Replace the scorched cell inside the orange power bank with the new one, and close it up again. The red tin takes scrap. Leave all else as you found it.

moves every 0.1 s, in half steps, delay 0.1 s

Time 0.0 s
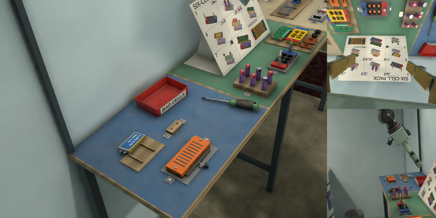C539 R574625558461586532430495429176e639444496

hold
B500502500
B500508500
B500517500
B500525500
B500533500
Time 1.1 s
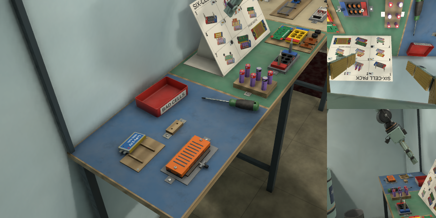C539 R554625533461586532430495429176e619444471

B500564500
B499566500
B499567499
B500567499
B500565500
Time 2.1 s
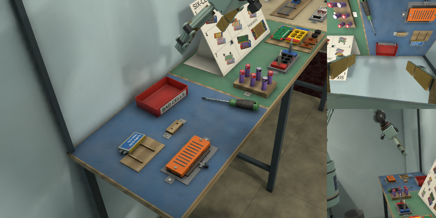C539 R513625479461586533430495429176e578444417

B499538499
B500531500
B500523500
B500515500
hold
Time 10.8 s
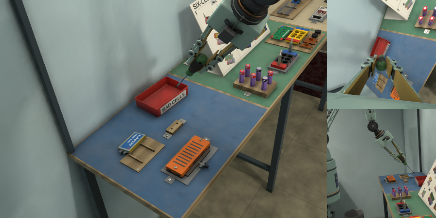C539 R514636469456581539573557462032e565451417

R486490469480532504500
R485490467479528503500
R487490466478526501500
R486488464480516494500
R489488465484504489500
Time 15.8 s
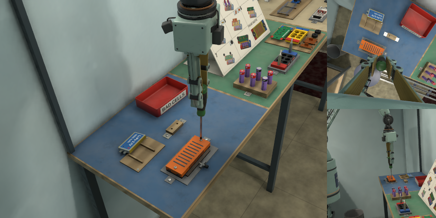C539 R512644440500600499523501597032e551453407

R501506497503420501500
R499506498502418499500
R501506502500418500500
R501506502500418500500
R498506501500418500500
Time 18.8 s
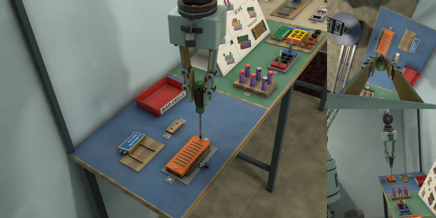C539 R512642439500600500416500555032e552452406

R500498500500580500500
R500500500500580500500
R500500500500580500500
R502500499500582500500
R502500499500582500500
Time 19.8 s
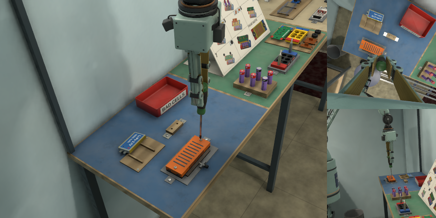C539 R512643439500600500552500586032e552452406

R500498500500580500500
R500500500500580500500
R500500500500580500500
R500500500500580500500
R500500500500580500500
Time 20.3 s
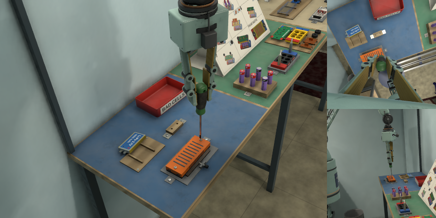C539 R512642439500600500596500526032e552452406

R500500500500580500500
R499500498500580500500
R499498498500582500500
R500498500500582500500
R500500500500580500500
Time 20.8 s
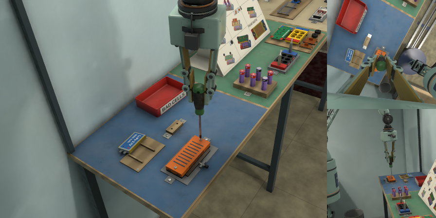C539 R512642439500600500588500452032e552452406

R500500500500578500500
R500508500500552500500
R500514500
R502514499501476502500
R502506499501440502500
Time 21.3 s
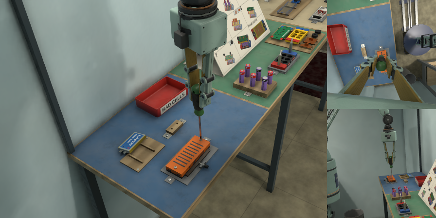C539 R512644439501600500559499419032e551453407

R501506502500422500500
R497506503499418498500
R500506500502418499500
R504506498503418503500
R502506499503418501500
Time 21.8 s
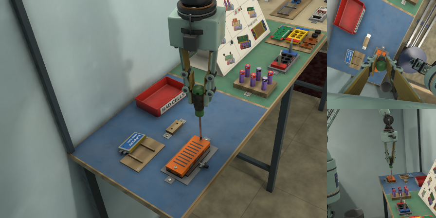C539 R513644439500600500597500478032e552453407

R497506503499418498500
R497506503499418498500
R502506499503416501500
R499506498503416501500
R501506497503418501500
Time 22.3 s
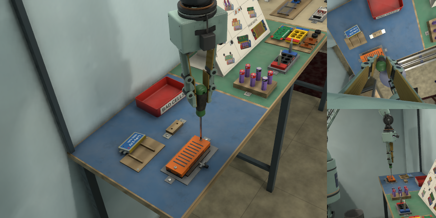C539 R512644439500600500586500552032e551453407

R497506503499418498500
R501506502500416500500
R501506502500416500500
R503506501501418502500
R500506500502418499500
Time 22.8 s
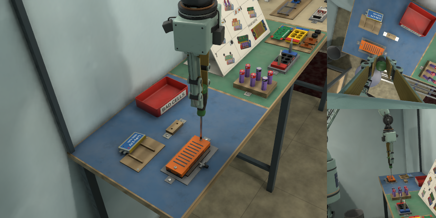C539 R512644439500600500526500597032e552453407

R498506501502418499500
R498506501502418499500
R499506503500418500500
R501506502501418502500
R499506498503416501500
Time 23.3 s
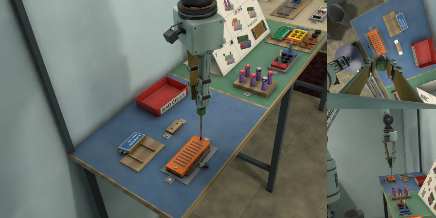C539 R512644440501600499452501588031e551453407

R500506500503416501500
R500506500503416501500
R501506502501418502500
R500506500501418502500
R496506500502418499500
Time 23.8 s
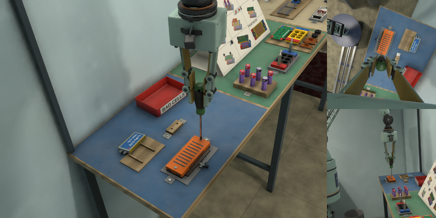C539 R512644439500600499405500530031e551453407

R499506498503418501500
R502506499502418504500
R501506502499416503500
R499506503498418501500
R498506501500438500500
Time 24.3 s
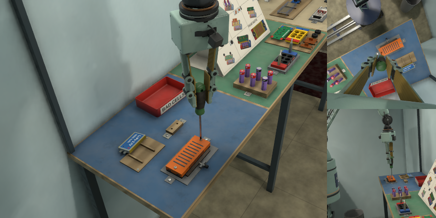C539 R512644439501600499411500455031e551453407

hold
R502506499501492502500
hold
hold
R497504499499500498500
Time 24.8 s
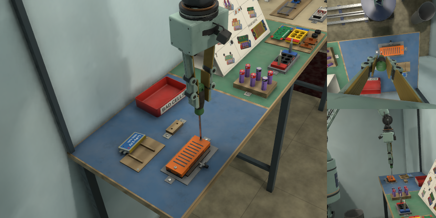C539 R513644439499600500421500438031e552453407

R497496499
R500490500500504500500
R499488503500534500500
R498494501500564500500
R500500500500578500500
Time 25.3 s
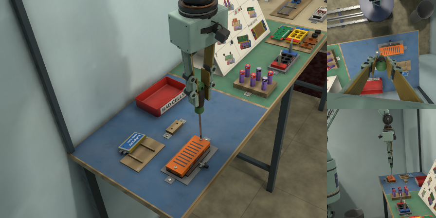C539 R512642440500600500412500453031e552452406

R503500501500580500500
R501498502500580500500
R500500500500580500500
R502500499500580500500
R500500500500580500500
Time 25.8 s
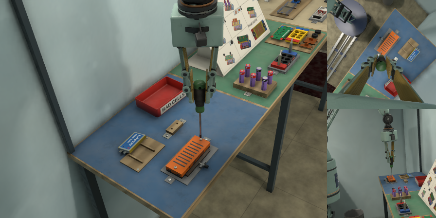C539 R512642440500600500404500527031e552452406

R500500500500580500500
R500500500500580500500
R502500499500580500500
R500498500500580500500
R500500500500580500500
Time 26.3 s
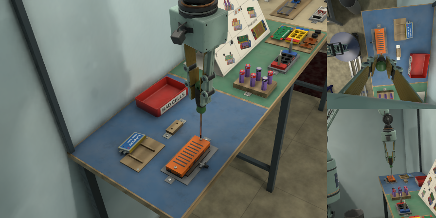C539 R513642440500600500449500586031e552452406

R501500497500580500500
R499500498500580500500
R500498500500580500500
R500498500500580500500
R500500500500580500500
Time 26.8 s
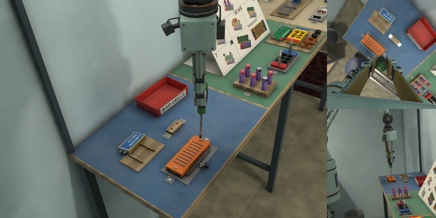C539 R513642439500600500523500597031e553452406

R499500498500582500500
R499500498500582500500
R500500500500580500500
R498500501500580500500
R498500501500580500500
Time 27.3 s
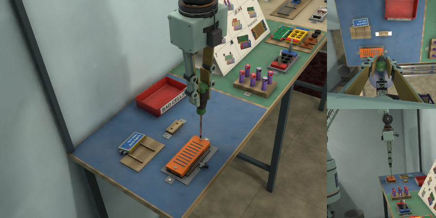C539 R512642439500600500584500554031e552452406

R499498498500580500500
R500500500500580500500
R500500500500580500500
R498500501500580500500
R500498500500580500500
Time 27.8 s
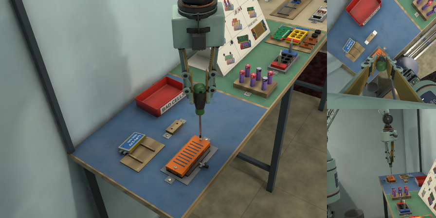C539 R512642439500600500598500481031e552452406

R500500500500582500500
R500500500500582500500
R498500501500578500500
R500506500500552500500
R500516500
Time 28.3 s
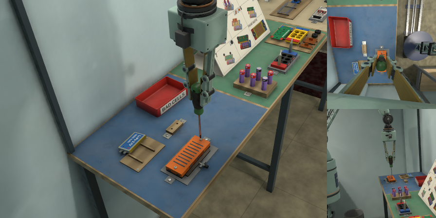C539 R512642439500600500560500420031e552452406

R502514499501476502500
R502506499501440502500
R500506500500422500500
R499506503499418498500
R500506500502418499500
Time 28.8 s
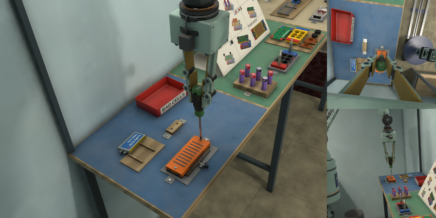C539 R512644439500600499586499449031e551453407

R501506497503418501500
R501506497503418501500
R497506503499416498500
R501506502500416500500
R501506502500418500500
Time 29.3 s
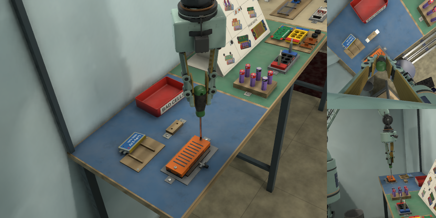C539 R512644439501600500597499524031e551453407

R503506501501418502500
R499506503500418500500
R499506503500418500500
R497506499502418499500
R501506497503418501500
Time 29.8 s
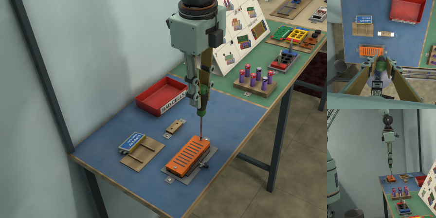C539 R512644439501600499554500584031e551453407

R503506501501416502500
R501506502500416500500
R497506503499418498500
R499506503500418500500
R501506502501418502500
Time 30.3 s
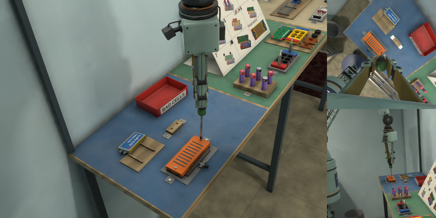C539 R512644439501600500480501598031e551453407

R500506500501418502500
R502506499503418501500
R498506501502416499500
R499506503500418500500
R499506503500418500500
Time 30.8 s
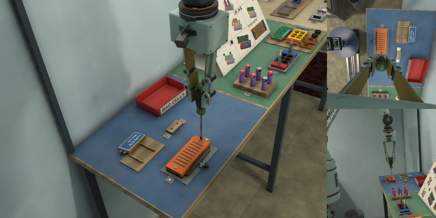C539 R513644439500600500418500557031e551453407

R501506502501418502500
R499506498503418501500
R499506498503418501500
R496506502500416500500
R499506503498416501500
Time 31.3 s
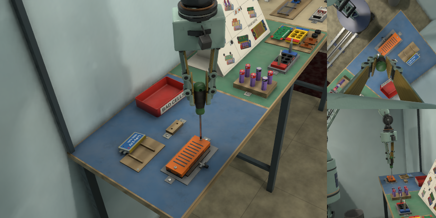C539 R512644439501600500401501484031e551453407

R497506499500418500500
R500506500501440502500
R500506500501472502500
hold
hold
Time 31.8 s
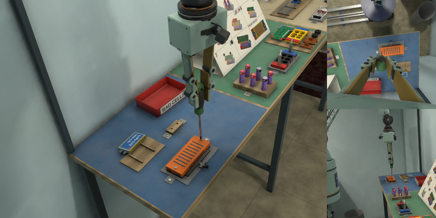C539 R512644440500600500421500438031e551453407

hold
R501504497
R500496500
R500490500500504500500
R500488500500534500500
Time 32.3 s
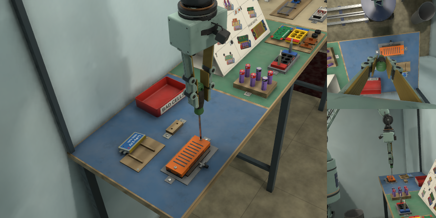C539 R512643440500600500421500439031e552452406

R500494500500564500500
R500500500500578500500
R500500500500580500500
R502500499500580500500
R503498501500580500500
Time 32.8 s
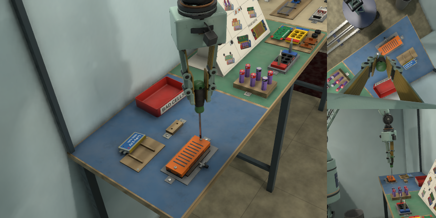C539 R512642440500600500400500497031e552452406

R503500501500580500500
R502500499500580500500
R500500500500580500500
R500500500500580500500
R502498499500580500500
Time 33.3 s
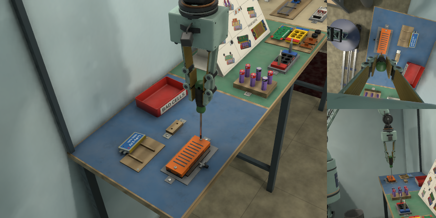C539 R513642440500600500426500567031e552452406

R501500497500580500500
R499500498500580500500
R499500498500580500500
R499498498500580500500
R500498500500582500500
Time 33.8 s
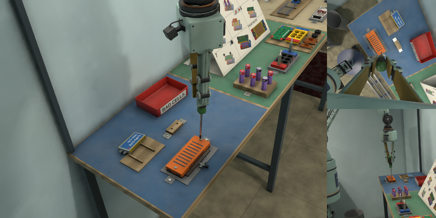C539 R513642439500600500492500600031e553452406

R500500500500580500500
R499500498500580500500
R499500498500580500500
R497500499500580500500
R497500499500580500500
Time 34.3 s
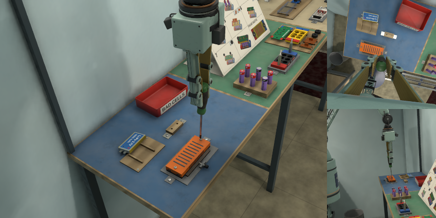C539 R513642439500600500564500577031e552452405

R497500499500582500500
R498500501500582500500
R498500501500580500500
R500498500500580500500
R500498500500580500500
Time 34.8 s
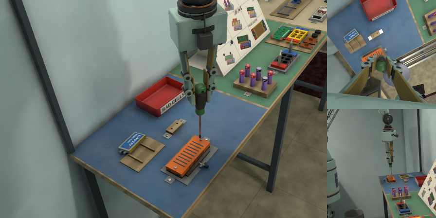C539 R512642439500600500599500511031e552452405

R500500500500580500500
R498500501500580500500
R498500501500580500500
R500500500500580500500
R502500499501578502500
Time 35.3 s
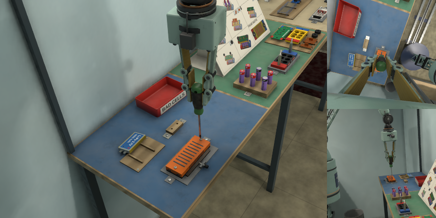C539 R512642439501600500579499439031e552452406

R502506499501554502500
R500514500500518500500
R501514502500476500500
R499506503500440500500
R500506500500422500500
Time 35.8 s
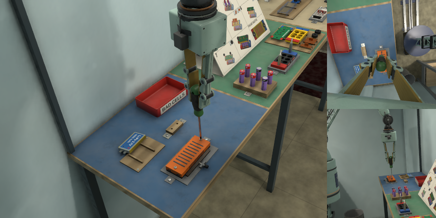C539 R512644439500600500567500426031e551453407

R499506498502418499500
R501506497503418501500
R503506501501418502500
R501506502500418500500
R501506502500418500500
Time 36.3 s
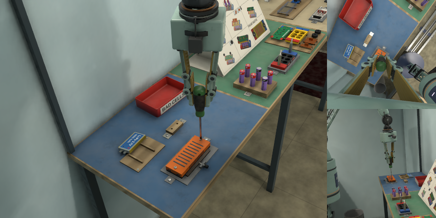C539 R512644439500600499600500493031e551453407

R502506499503418501500
R498506501502418499500
R499506503500416500500
R499506503500416500500
R503506501501418502500
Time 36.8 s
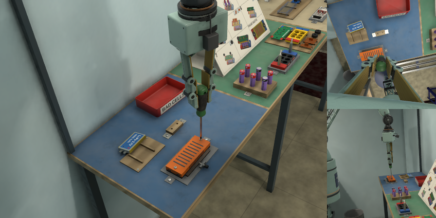C539 R512644439500600499576500565031e551453407

R501506497503418501500
R502506499503418501500
R501506502500418500500
R499506503499418498500
R501506502500418500500
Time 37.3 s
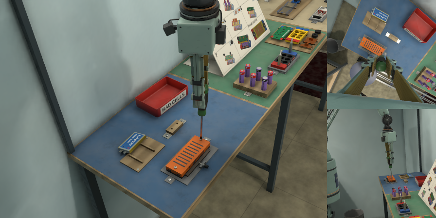C539 R513644439500600500511500599031e552453407

R499506503500416500500
R499506503500416500500
R497506499502418499500
R500506500503418501500
R501506502501418502500
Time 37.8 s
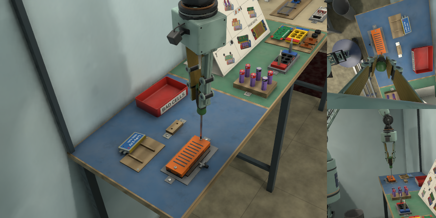C539 R513644439500600500439500579031e551453407

R499506503500418500500
R499506503500418500500
R498506501502418499500
R501506502501418502500
R500506500501418502500
